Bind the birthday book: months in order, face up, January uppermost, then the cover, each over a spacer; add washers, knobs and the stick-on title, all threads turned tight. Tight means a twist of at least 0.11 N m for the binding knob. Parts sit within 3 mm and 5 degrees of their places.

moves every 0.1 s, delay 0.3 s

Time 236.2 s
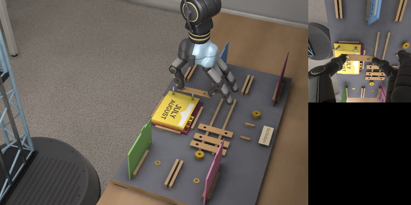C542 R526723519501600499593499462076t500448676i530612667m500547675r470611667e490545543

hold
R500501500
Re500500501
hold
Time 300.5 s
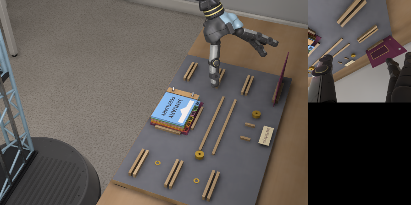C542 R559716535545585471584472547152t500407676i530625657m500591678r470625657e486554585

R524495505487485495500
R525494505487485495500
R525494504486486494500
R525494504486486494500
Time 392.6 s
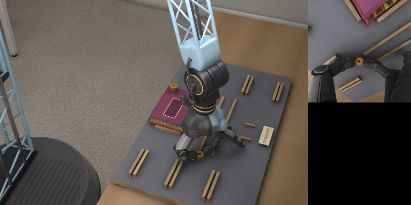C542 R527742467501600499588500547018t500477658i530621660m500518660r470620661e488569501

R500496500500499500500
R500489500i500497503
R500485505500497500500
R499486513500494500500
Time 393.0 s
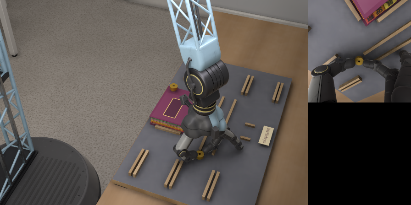C542 R527742467501600500588500547018t500477658i530614665m500518660r470611667e488569501

R499488523500489500500
R499490530500484500500
R498491535500482501500
R498491538500481501500e504486521
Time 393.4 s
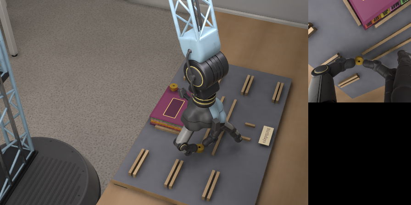C542 R527737470501600500586499551018t500477658i530611668m500518660r470611668e487564502

R499491538500480500500e503486520
R499492538501480500500
R498492538501480500500
R498491538500481501500
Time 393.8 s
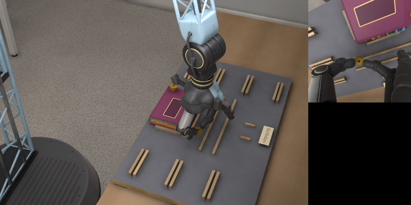C542 R526733485501600499568500573018t500477658i530611668m500518660r470611668e488557508

R499491539500481501500
R499492539500480500500
R499492537500480500500
R499491537500481500500
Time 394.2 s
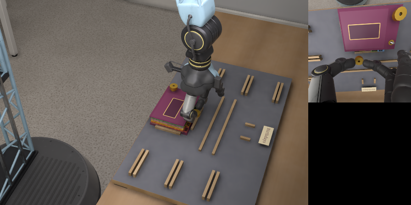C542 R526730500501600500546500589018t500477658i530611668m500518660r470611668e489552515

R499492536501482501500
R500494532501484501500
R500499522500488500500
R499506514500492500500
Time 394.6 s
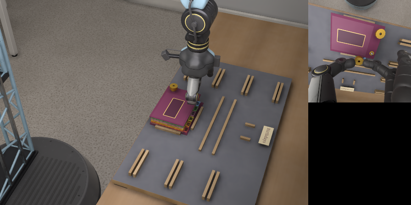C542 R525727514501600500523500597018t500477658i530611668m500518660r470611668e489547524

R499508508
R500505504
hold
hold
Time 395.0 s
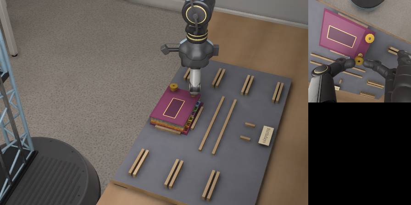C542 R525727524500600500504500600018t500477658i530611668m500518660r470611668e490547530

hold
R500502499500499499500
R500504499
R499504500
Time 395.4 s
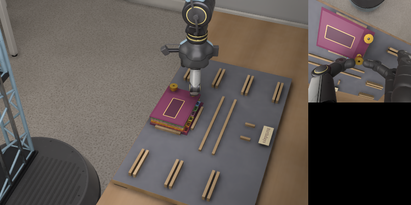C542 R525728525500600501504499600018t500477658i530611668m500518660r470611668e490548530

hold
hold
hold
R500501499
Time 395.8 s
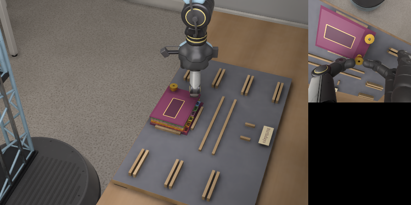C542 R525729525501600501503499600018t500477658i530611668m500518660r470611668e490549530

R500503499
R499505500
R500505500
R500505500
R501504500
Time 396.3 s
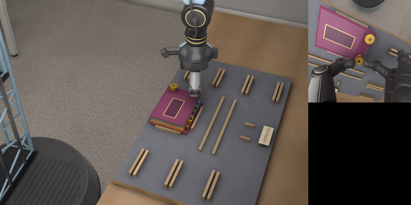C542 R525730525501600501503499600018t500477658i530611668m500518660r470611668e491549529

hold
hold
hold
R500501500500516500500
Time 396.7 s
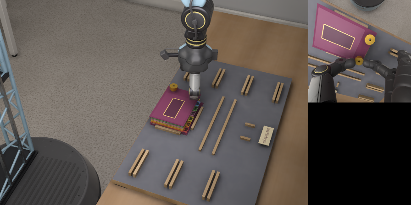C542 R525731525501600501503499600018t500477658i530611668m500518660r470611668e491551529

R500501500500533500500e502502511
R501501500501546500500t500502499i500500499
R501500499501553500500m500498500e502501518
R501500499501556500500i500500499
R501500499500557500500
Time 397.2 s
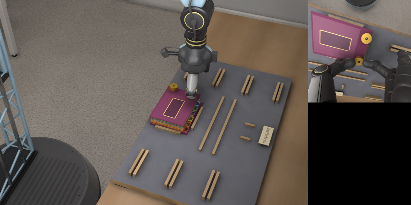C542 R525732525501600500524499597017t500477658i530611668m500518660r470611668e491551531

R500500500500557501500
R500500499501557501500
R500500499501556500500
R500500500500556500500e501506528
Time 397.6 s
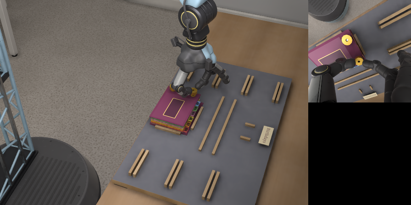C542 R525732524501600501585498553017t500477658i530610667m500517660r470611668e492552539

R500500500500555501500
R500500500500554501500
R500500500501552500500e500510528
R500500500501550500500
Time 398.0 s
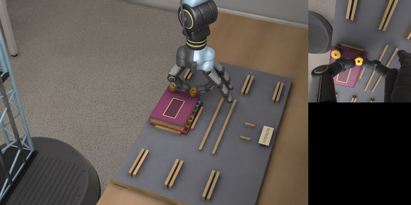C542 R525732524501600501599499485017t500477658i530610667m500517660r470611668e493553548

R500500500500549500500
R500500500500548501500
R500500500500547501500
R499500500500546500500e498510522
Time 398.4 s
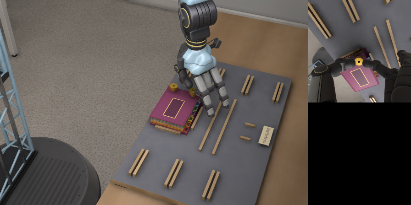C542 R525732524501600501562500421017t500477658i530610667m500518660r470611668e492557560

R499500500500546500500e497512525
R499500501500545500500
R499500501501544501500e498510515
R499500501501544500500i500500501
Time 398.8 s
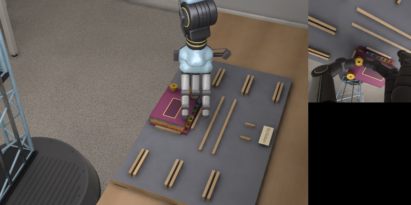C542 R525731523501600501491501400018t500477658i530610667m500518661r470611668e492561568

R500500501500544500500m500496498
R500500501500543500500e498506511
R500500501501543501500
R500500501501543501500
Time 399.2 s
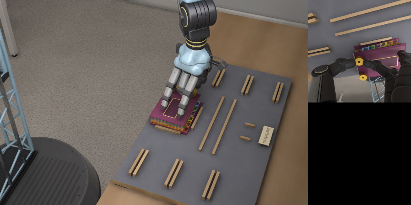C542 R524731524501600501434501425018t500478658i530611667m500519661r470611668e491564575

R500500501500544500500m500497498e498505509
R500499501500543500500t500501500m500499499
R501499501500539500500t500499500m500501500e498505509
R501500500500525501500
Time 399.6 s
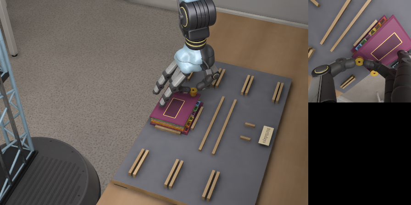C542 R524731524501600501403501477018t500478658i530611668m500519661r470611668e490566578

R500500500500511500500t500498500m500501500
R500500500t500498500m500501500
Rt500497500i500503498m500503500r500502498
Rt500499500i500508494r500508494
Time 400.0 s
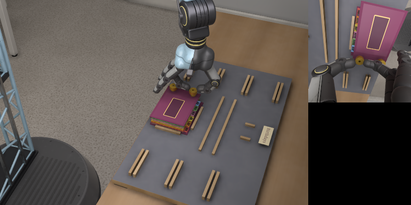C542 R524731524501600500404501528019t500477658i530611668m500520661r470611668e489568582

R500500500500492500500i500510492r500511492
R500500499500478500500i500509492m500501499r500509493
R499500499500465500500i500507495m500500499r500506495e503490485
R499500499500458500500r500504497e506479465
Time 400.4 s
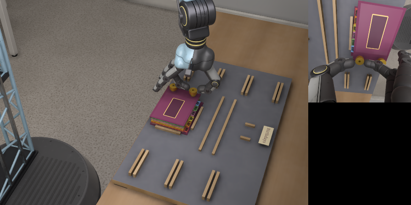C542 R524731524501600501405501531024t500475658i530614666m500522661r470613666e489568582

R500499499500456500500i500503498e506477460
R501499498500455499500r500501499
R500500499499454499500
R500500500499453500500
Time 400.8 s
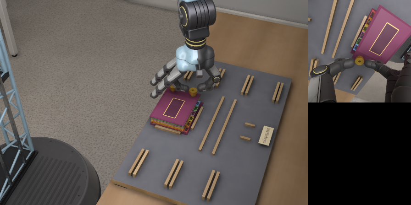C542 R524732524501600501401501489024t500475658i530624658m500523660r470624658e491564575

R500500500499452500500
R500500499500451500500e501491479
R500499499500450500500
R501499500500449500500
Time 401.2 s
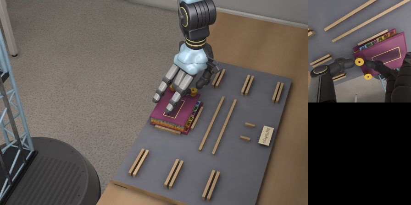C542 R525731524501600500422501437024t500475658i530625657m500523660r470624657e492558564

R501500499500447500500
R500500499500446500500
R500500499500445499500
R500500501500444499500
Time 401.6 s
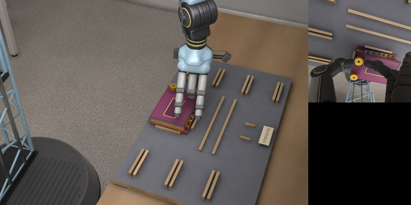C542 R525731524501600500481500402024t500475658i530625657m500523660r470625657e493555555

R500500500500444500500
R500500500500444500500
R500500500500444500500
R499500500499444500500
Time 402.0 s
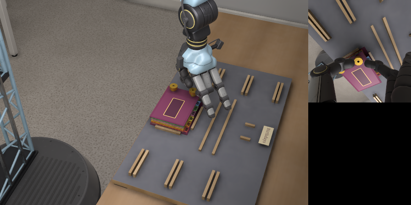C542 R525731524501600501563500422024t500475658i530625657m500523660r470625657e492552543

R499500500499445500500
R499500501500445500500
R500500500500444500500
R500499500500444499500
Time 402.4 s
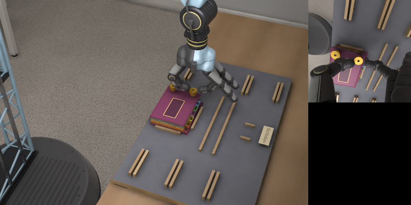C542 R525731524501600500600499491024t500475658i530625657m500523660r470625657e492551534

R499499501500444499500e498500486
R499500500499445500500
R499500500499445500500
R500500499500444500500
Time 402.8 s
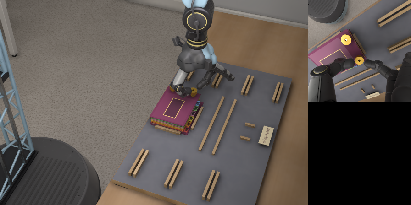C542 R525731524501600501582499557024t500475658i530625657m500523660r470625657e491551527

R499500499500444500500
R499500499500445500500
R499500500499451500500
R500500500499460500500t500502500m500498500
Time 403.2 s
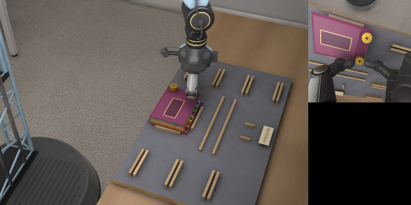C542 R525731525501600501507499600024t500475658i530625657m500523660r470625657e490551521

R500500500500477500500t500505500m500495500
hold
Rt500504500m500499500
Rt500503500m500500499
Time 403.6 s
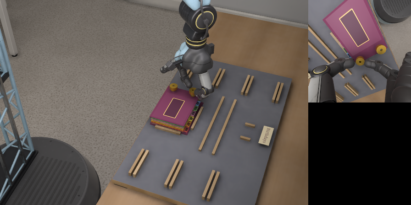C542 R525731524501600500446500584024t500475658i530625657m500523660r470625657e489552515

R500500500500500500500t500499500m500497499
R499500500t500499499i500497503m500495498r500495504
Ri500495505r500493506
R500500499500509500500t500501499i500494505r500493506
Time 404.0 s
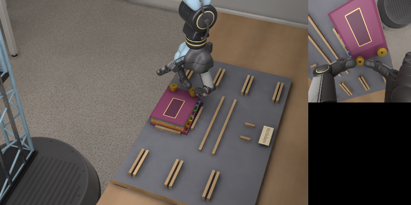C542 R525731524501600501435500576018t500480658i530625657m500521661r470625657e488552513

R501500499500524500500i500495504r500493505
R501500500500539500500r500493505
R501500500500549500500i500501499
R502500500501555500500i500502498r500497503
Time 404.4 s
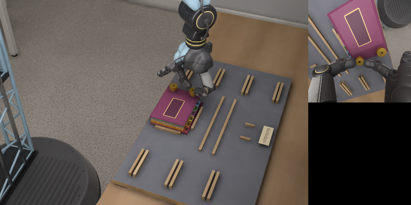C542 R524731524501600501438500578018t500478658i530619662m500520660r470619662e488552514

R501500500501557500500
R501500500500557500500r500498501
R501500500500556500500r500501499
R501500500500556500500r500501499
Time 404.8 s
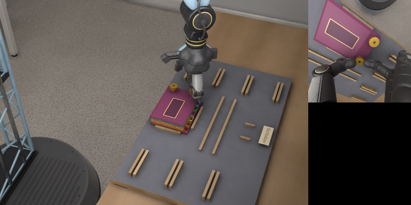C542 R525731525501600501486500599018t500479658i530614666m500520660r470612666e490551520

R501500499501556500500i500505496r500499500
R501500499501556500500
R501500500500556500500e503501521
R500500500500556501500
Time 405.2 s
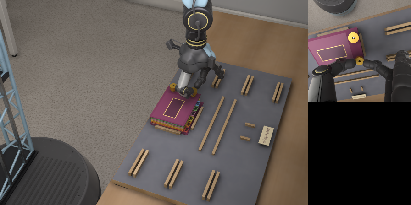C542 R525731525501600501562499578017t500479657i530611668m500519660r470612667e491551526

R500500500501556500500
R500500500501556500500
R500500500500556500500
R500501501500556501500m500499500e502505529
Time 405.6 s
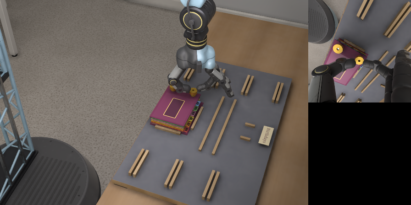C542 R525731524501600501600499500017t500478658i530612668m500518660r470610668e492551534

R500501501500556501500
R500500500501556500500
R499500500501556500500t500503499m500498500
R499500500500555500500e501509529
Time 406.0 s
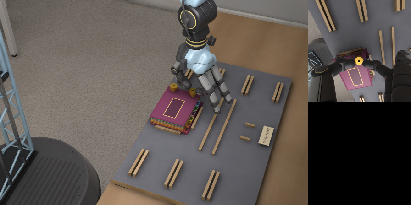C542 R525731524501600501570500429017t500477658i530612667m500518659r470610668e492552542

R499500500500553501500m500498499
R499500500500551501500
R499501500501550500500e499510527
R499501500500549500500
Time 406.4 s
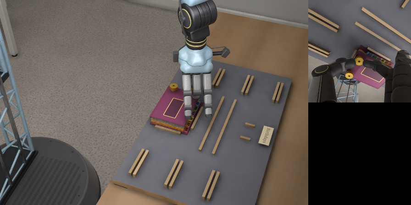C542 R525731524501600501498501400017t500478658i530612667m500518660r470610668e493554552

R499500501500548501500
R499500501500547501500
R499501501500546500500e498511520
R499501501500546500500e497511523
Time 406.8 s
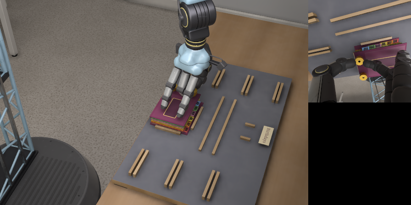C542 R524732524501600501433502426017t500478658i530612667m500519660r470610668e492558564

R499500501500545500500t500502499i500503498m500498499
R499500501501542501500t500501500i500501499m500499500e498509514
R499501501501537501500t500499500i500501500m500501500
R499501501500523500500
